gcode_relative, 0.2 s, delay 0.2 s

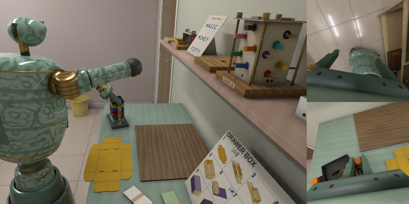R 422 -276 971, 36 -61 -71, -86 -50 0, 21. L 371 179 725, 0 0 -100, 0 -100 0, 110. Base. Camera -586 -897 1482, 85 34 -40, 38 -92 4

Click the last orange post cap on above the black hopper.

T1 G91 G1 X-12.7 Y21.5 Z23.3 A0.0 B0.0 C0.0 S61.8
